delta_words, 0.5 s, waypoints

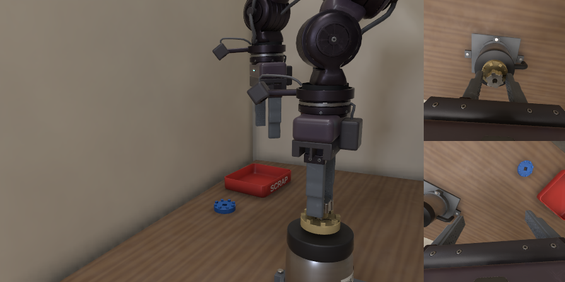R 103 135 689, 0 100 0, -7 0 100, 110. L 140 194 453, 0 100 0, 51 0 86, 41. Base. Camera 358, -1 23 97, 100 3 0

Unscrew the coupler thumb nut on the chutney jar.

R right 0 tipaway 0 L right 1 cw 65 B500500500
